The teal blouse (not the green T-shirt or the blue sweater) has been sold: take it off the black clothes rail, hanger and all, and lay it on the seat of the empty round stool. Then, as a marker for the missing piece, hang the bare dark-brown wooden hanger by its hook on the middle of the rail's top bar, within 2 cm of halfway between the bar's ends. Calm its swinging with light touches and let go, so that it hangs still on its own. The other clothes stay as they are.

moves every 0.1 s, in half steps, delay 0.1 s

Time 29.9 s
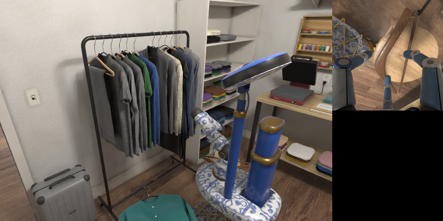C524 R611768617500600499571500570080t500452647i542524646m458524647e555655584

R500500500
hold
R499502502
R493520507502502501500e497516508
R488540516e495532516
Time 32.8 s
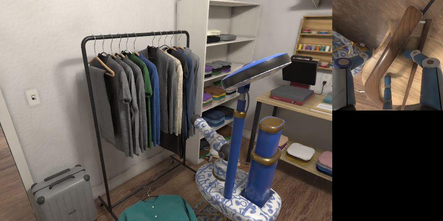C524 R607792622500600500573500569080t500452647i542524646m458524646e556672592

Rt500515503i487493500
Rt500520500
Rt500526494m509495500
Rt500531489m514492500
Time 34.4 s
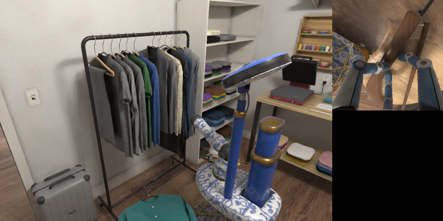C524 R604791623500600500573500568030t500502629i530512646m470518646e555672591

R447498516500508500500i499507501
R455500514i501510501
R476500508i501508501m502499500
Rm505497500
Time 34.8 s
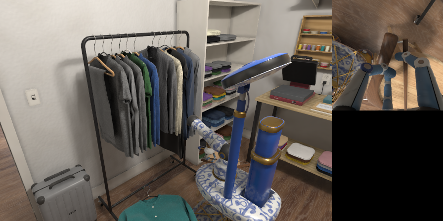C524 R594791627500600500577500564033t500510619i528513646m472517646e550672588

Ri502506501m505496499
R499500502i503508501
R492500505i504509501
R485500509i505508501
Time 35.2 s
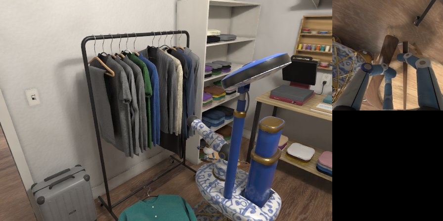C524 R593791627500600500576500564032t500511619i528517647m476516646e549672588

R478500512i505505501
R476502515i505500501
R472502518
R470502521i498495499
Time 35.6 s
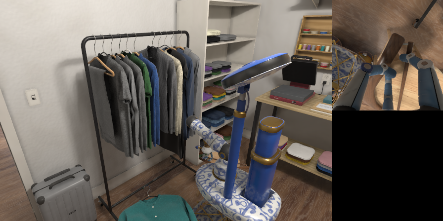C524 R589792629500600500576500564034t500511619i531522647m478515645e548673587

R468500520i494492498
R471500519i495495499
R473500516500500500500i499499500
R481500511i501502500
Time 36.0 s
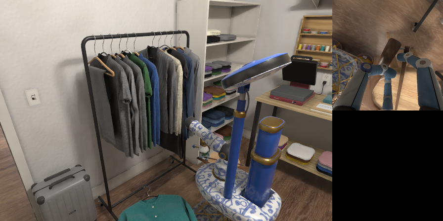C524 R583792634500600500576500564030t500511619i528515646m477514645e545675586

Ri503504501
Ri504506501
Ri505507501
R502494497i502503501m500499500
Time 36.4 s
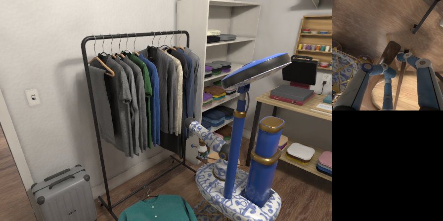C524 R581792635500600500576500564031t500510619i529516646m478515645e545675585

R509486489501500498500i499498500m500499500
R512478484505500496500t500499500i499497499m499499500
R511474483510500492500t500495505i501499499m497501500
R510474485515500488500t500479517i507503500m491504501
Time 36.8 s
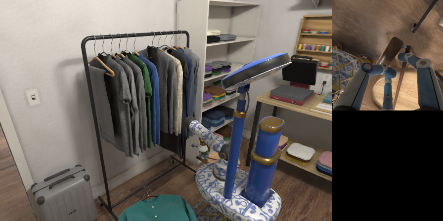C524 R582789633502600501576498565031t500510619i529517647m478514645e544672584

R508474484519500486500t500466522i511507500m486507501
R505478482524498482500t500464519i515509501m483509501
R498488477527498477500t500468511i515509500m483509500e454482442
R493496474529498473500t500478505i509506500m490506500e447500438
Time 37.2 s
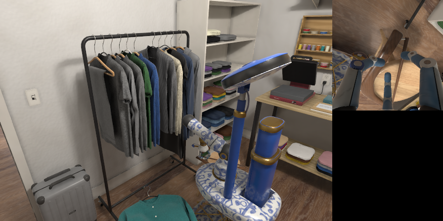C524 R584784630511598515575482564055t500479641i539522647m465521647e539665577

R491500470532498473500i503502500m496502500e434520425
R492502469533498471500t500493500i499500500m501499500e418552405
R491502470531498470500i497498500m503498500e411584383
R490506475529498469500i496498500m504498500e419598374
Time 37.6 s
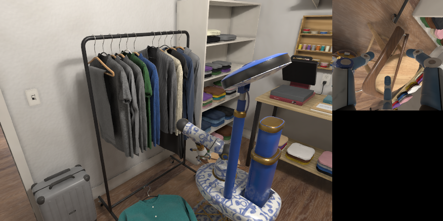C524 R583783625529589535568455558083t500457646i547527647m456525647e526669561

R490510479530500467500i496497500m504498500e444594388
R490514482530502464500i496498500
R490518486527502465500i496498500
R489522488527502465500i496498500
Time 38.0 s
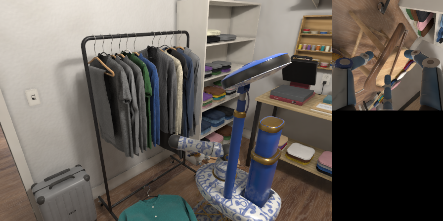C524 R582784622545574551557433548078t500455646i544525647m460523647e514687539

R490522486527504465500
R490520486527504465500
R493522488527504465500e502568482
R494524491526504467500e507580485
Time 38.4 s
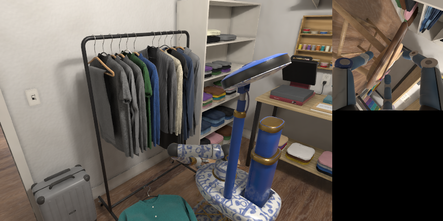C524 R580787619563546562535411530075t500455646i540523647m461523647e512699532

R496524495525504468500e512580496
R500524500524502470500e516572515
R502522501522502474500e519564526
R501520503520502477500e520558527
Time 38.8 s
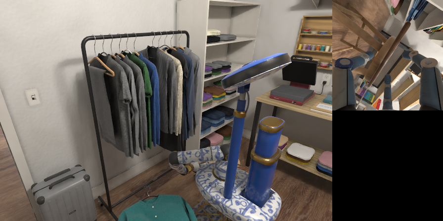C524 R579791618573519566514402512074t500455646i539523647m461523647e514714532

R501516503516500482500e520548525
R502512501510500488500e515536517
R502506501506500494500e507516507
hold
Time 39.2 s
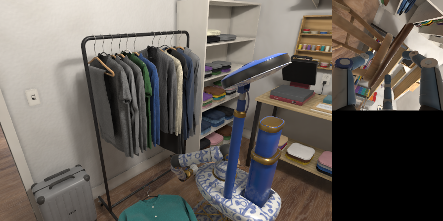C524 R579794618575501567501400501074t500455646i539523647m461523647e518724537

hold
hold
R509500508
R516500515e505500522
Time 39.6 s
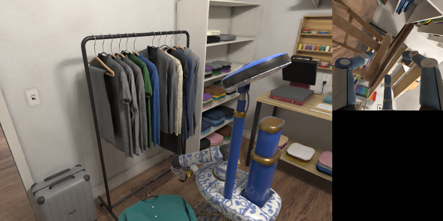C524 R579795618575500567500400500074t500455646i539523647m461523647e518725537

R520500520e507496533
R520500520e507502526
R520502517e506504516
R517502514
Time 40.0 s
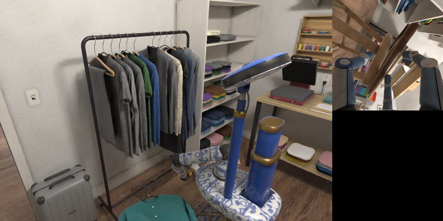C524 R584795623575500567500400500074t500455646i539523647m461523647e520725542

R509500508
hold
hold
Rt500510500i492495500m508495500
Rt500513504i490494500m510494500
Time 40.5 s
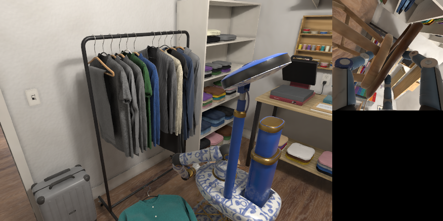C524 R585795624575500567500400500074t500455646i539523647m461523647e520725544

Rt500520500
Rt500522497i492495499m510493499
Rt500525493i492494498m511491498
Rt500523493i493495498m511490498
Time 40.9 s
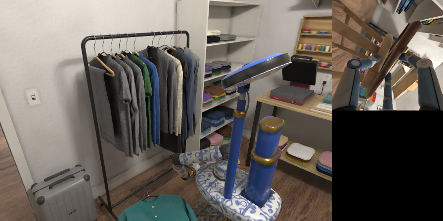C524 R585795624575500567500400500047t500476647i530518647m470519647e520725543

Rt500521492i500499500m508491498
Rt500520491i504502501m503492498
Rt500520490i508502501m499491498
Rt500521489i511498501m495488497
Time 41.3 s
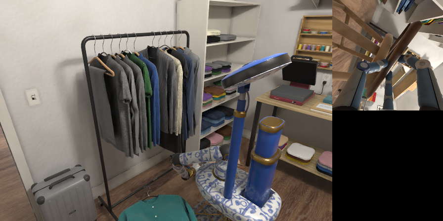C524 R585795624575500567500400500030t500494643i526519646m475519647e520725544

Rt500521487i511494500m493487496
Ri507488499
R502498501i501483498
R500486500497498505500
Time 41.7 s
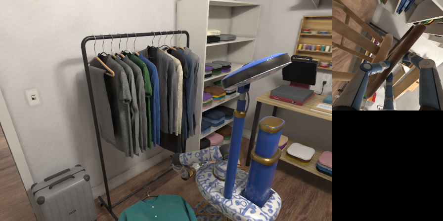C524 R585795624575500567500400500037t500499643i535523647m471522645e520725544

R498474499492496509500
R498462499487496513500m500493502
R498452499483496515500m501488503
R498440499481494519500m501483502
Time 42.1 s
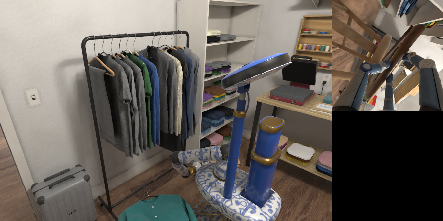C524 R585791624573508568505400505037t500498643i534523647m471522645e517718542

R497430498479492522500m502481501e477400469
R497420498475492524500m503480499e483396460
R495414497472490525500i498487498m505480496
R494412494470488524500
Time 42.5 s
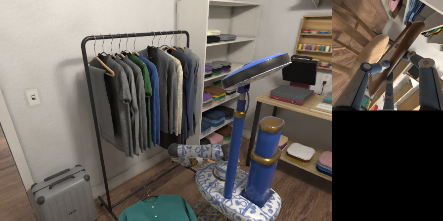C524 R585777624566529569520404521036t500498644i536520647m472523650e513698535

R501414491469486523500e494490401
R499414490469486523500e495548392
R489410491470484524500
R490418494470482521500e503454499
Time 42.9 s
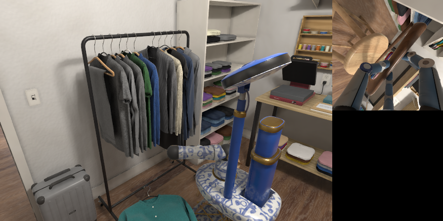C524 R584760622553554566532416543036t500498644i535521647m472521649e511694517

R492426495469478518500e504424524
R493438496473474513500e509418534
R493448496475472510500e516420539
R493456496474470507500e517424537
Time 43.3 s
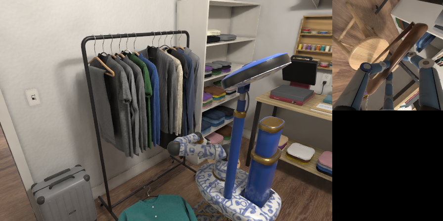C524 R581745620534574559535432565036t500498643i535522647m472521649e512681519

R494460494472468506500e520428539
R493460496475466505500
R493462496475466505500
R493462496475468505500
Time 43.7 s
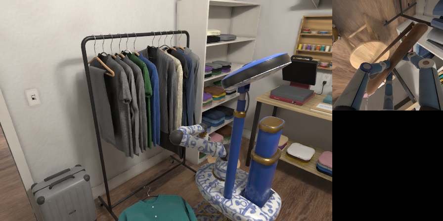C524 R579737618517585550522448582036t500498643i535522647m472521649e517666526

R493462496475468505500
R492462495476466501500
R488460492478464498500
R485462490480464494500e519472507
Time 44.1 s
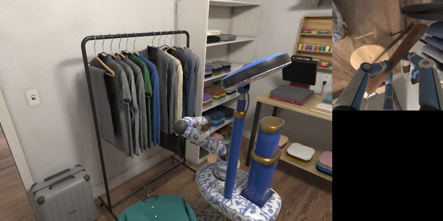C524 R577730615503593536503464593036t500498643i535522647m472521649e523653532

R484464488482464491500e511482498
R481466485484462488500e508488488
R480464483487462487500e505488482
R480466483487464487500
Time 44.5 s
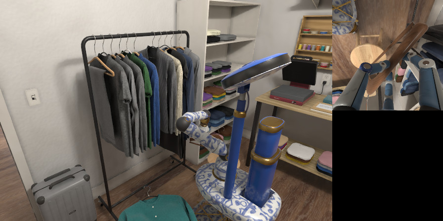C524 R573722612501597524476477594036t500498643i535522647m472521649e526648531

R481466481488464485500
R481468481488464485500
R483468482489466488500
R484472485489470488500
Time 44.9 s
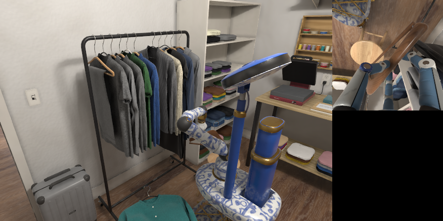C524 R569715608505599516450488586036t500498643i535522647m472521649e527645527

R484476488490474489500e501498487
R488480490494478491500e500502488
R493484493494484494500
R496492495498490496500
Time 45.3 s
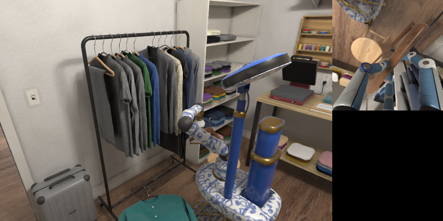C524 R566710605509599511434498575036t500498643i535522647m472521649e528644524

hold
hold
R500498500
hold
R500494500
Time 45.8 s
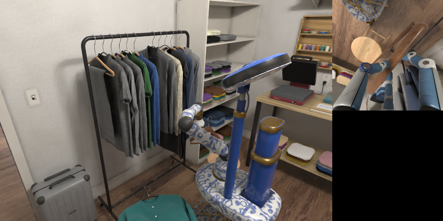C524 R566710604510599510431500572036t500498643i535522647m472521649e529644523

R500488500e499488502
R500478500e497478501
R500470500e497470501
R500462500e500464500
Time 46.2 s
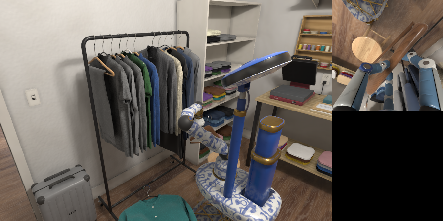C524 R566707604510599510431500572036t500498643i535522647m472521649e528641523

R500454500e500458500
R500446500e501454498
R500444500e503452499
R500446500e503452499
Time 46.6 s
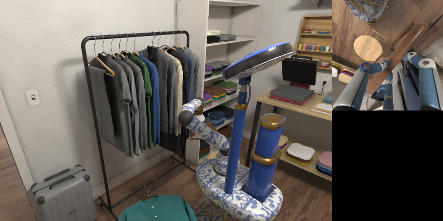C524 R566698604510599510431500572036t500498643i535522647m472521649e529633523

R500452500e500456500
R501456498e500458500
R501456498e500458500
R500458500e500458500
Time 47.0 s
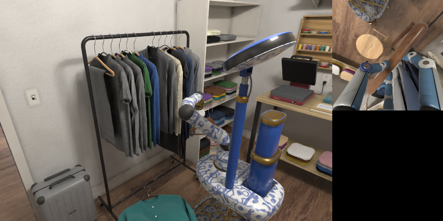C524 R566688604510599510431500572036t500498643i535522647m472521649e529623523

R500456500e499458502
R500454500e500456500
R500454500e500456500
R500454500e500458500
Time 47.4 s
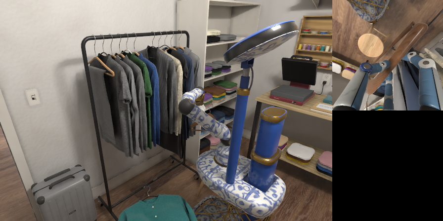C524 R566678604510599510431500572036t500498643i535522647m472521649e529614523

R500456500e500458500
R500458500e500458500
R500456500e500458500
R500456500e497460501
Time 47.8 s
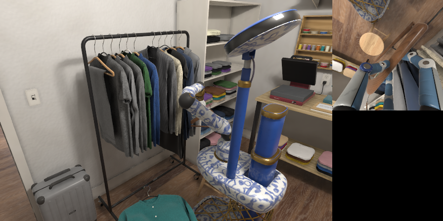C524 R566670604510599510431500572036t500498643i535522647m472521649e529605523

R500456500e497458501
R500456500e500454500
R500454500e500454500
R500452500e500454500
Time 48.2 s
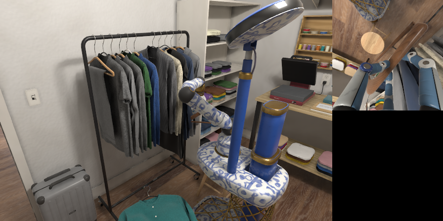C524 R566660604510599510431500572036t500498643i535522647m472521649e529595523

R500452500e500454500
R501452498e500456500
R501454498e498458499
R500454500e500456500
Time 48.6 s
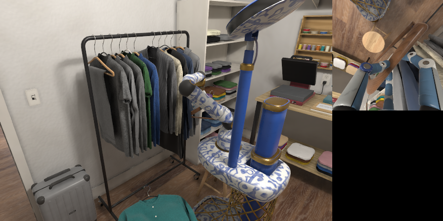C524 R566651604510599510431500572036t500498643i535522647m472521649e529586523

R500454500e500456500
R500456500e500456500
R500462500e497458501
R500470500e496464502
